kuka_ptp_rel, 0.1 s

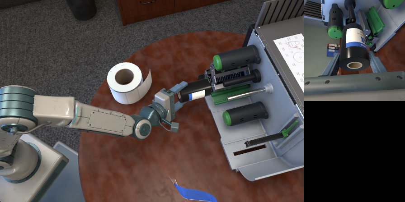R joints 59 31 7 106 120 43 -72, 559 -452 933, 93 -24 -27, -32 -22 -92, 64. Torso joints 370. Camera 132 -652 1793, 36 29 -89, 52 -85 -7

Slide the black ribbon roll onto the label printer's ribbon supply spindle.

PTP_REL {A1 -0.21, A2 0.28, A3 0.35, A4 -0.25, A5 1.77, A6 -0.33, A7 1.05}
GRIP(53.6)
